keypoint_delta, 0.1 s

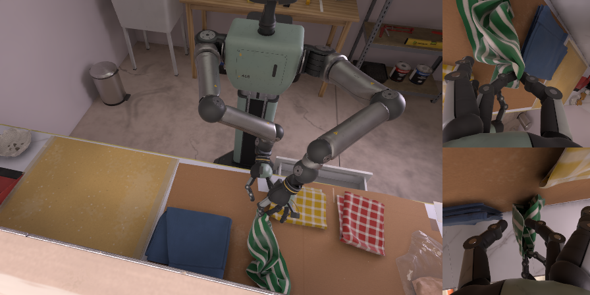R 161 1037 529, -11 52 -84, 98 -9 -18, 30, tips 0 -25 145, 23 102 129, 0 23 147, -23 103 129. L 160 929 415, -46 86 -22, -86 -49 -15, 0, tips 0 13 144, 23 -77 146, 0 -4 145, -23 -78 145. Base. Camera 1979, 0 79 61, 100 -1 0

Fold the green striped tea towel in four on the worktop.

R506504494500497500490495498t500500500i500500500m500500500r500500500 L500500500504502501497498499t500490496i500500500m500514493r500500500 B500500500
